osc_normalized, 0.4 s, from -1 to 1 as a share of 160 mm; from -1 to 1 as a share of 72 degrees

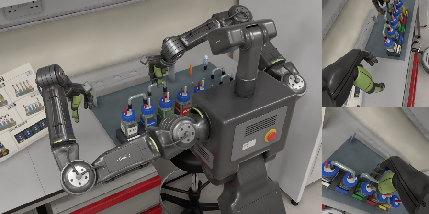R 398 103 248, 1 0 -100, 100 -4 1, 7, tips 15 33 124, 23 56 125, 6 55 125, -10 42 56, -22 42 51. L 319 427 284, -1 1 -100, -68 73 1, 60, tips 15 -9 124, 24 -85 125, 6 -85 126, -10 -40 66, -22 -40 59. Base. Camera -669 663 1038, 70 -38 -60, -49 -87 -2

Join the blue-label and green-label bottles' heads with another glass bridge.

[0.029, 0.002, -0.053, 0.012, 0.026, 0.061, 1.00, 0.000, 0.000, 0.000, 0.000, 0.000, 0.000, 0.000, 0.000, 0.000, 0.000, 0.000, 0.000, 0.000, 0.000, 0.000, 0.000, 0.002, -0.001, 0.000, 0.000, 0.000, -0.26, 0.000, 0.000, 0.000, 0.000, 0.000, 0.000, 0.000, 0.000, 0.000, 0.000, 0.000, 0.000, 0.000, 0.000, 0.000, 0.000, 0.000, 0.000]
